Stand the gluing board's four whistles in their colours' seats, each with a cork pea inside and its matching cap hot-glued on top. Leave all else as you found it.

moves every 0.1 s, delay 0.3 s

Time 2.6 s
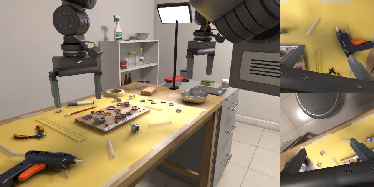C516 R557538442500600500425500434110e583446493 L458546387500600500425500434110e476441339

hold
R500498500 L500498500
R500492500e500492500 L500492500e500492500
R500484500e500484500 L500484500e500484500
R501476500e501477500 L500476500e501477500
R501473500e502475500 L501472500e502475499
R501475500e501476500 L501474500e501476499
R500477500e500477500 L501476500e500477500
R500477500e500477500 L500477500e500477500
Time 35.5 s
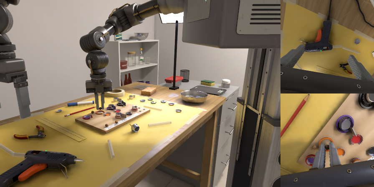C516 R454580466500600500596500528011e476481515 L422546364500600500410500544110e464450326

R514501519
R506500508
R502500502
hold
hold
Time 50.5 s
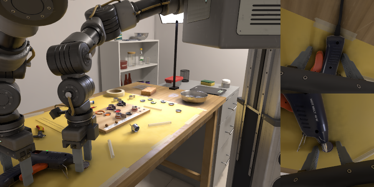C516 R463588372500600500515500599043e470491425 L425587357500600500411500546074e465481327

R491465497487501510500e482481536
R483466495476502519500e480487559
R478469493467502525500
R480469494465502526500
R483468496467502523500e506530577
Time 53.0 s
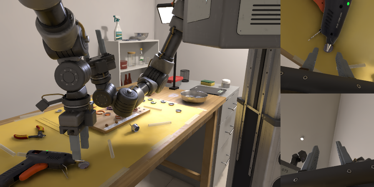C516 R463497414489402485418518446043e516548470 L462578372500600500512500599045e464469325

hold
L500502500
L500506501
L500513502500500501500
L500521502e503523499
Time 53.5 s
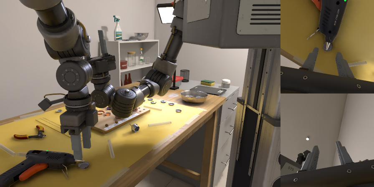C516 R463497415491401489418513445043e519549467 L463578372500600500514500599045e464469325

L500524501e505530496
L500520500e504523497
L500513500
hold
hold
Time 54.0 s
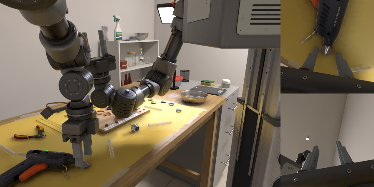C516 R463497415491401489418513445043e519549466 L463585373500600500514500599045e465477325

hold
L500500500500500500482
hold
hold
hold
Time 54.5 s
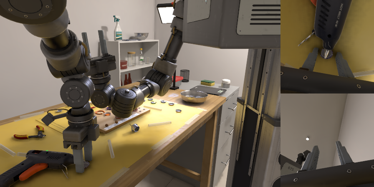C516 R463497415491401489418513445043e519549467 L463589373500600500514500599045e465480325

hold
L500500500500500500496
hold
hold
R500500499 L505498499
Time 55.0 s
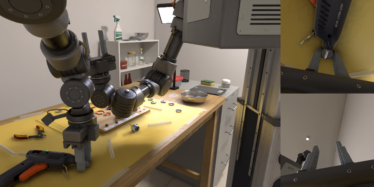C516 R463497415491401489418513445043e519549467 L463589373500600500514500599029e465480326

R501500499 L510496498
R501500499500501500500 L514488497
L516479497
L511461501501497499500
L503446506501493499500
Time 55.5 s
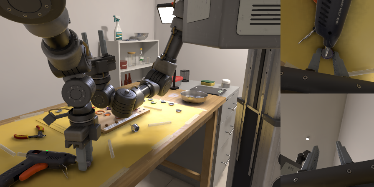C516 R463497415491401489418513445043e519549466 L464588373500600500514500599029e465480325

L497434512502488498500e496452497
L497430516502485497500e499449501
L496428518502483497500e501449502
L496428518502482497500e503451500
L496429517502482496500e506452500
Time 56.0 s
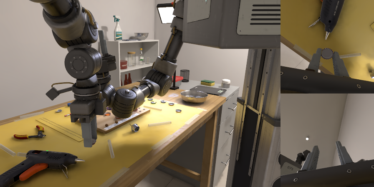C516 R464497415491401489417513446043e519549466 L468567374500600502506498600029e464466321

L496428517502483496500e509450501
L496428518502483496500
L496428520501483496500e514449506
L497433524501484496500e517448513
L497437529501485497500
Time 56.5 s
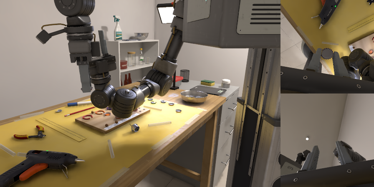C516 R464497415491401489417513446043e519549466 L466532383504600506476495597029e466441321

L497446538501488497500
L497455545501491498500
L498469546501495499500e513480543
L499480543500497499500e515481541
L499489531e512487532
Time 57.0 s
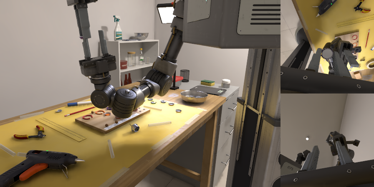C516 R464497415491401489417513446043e519549466 L464499396507599510451495587029e473418329

L499494520e507494520
L499498509
hold
hold
hold
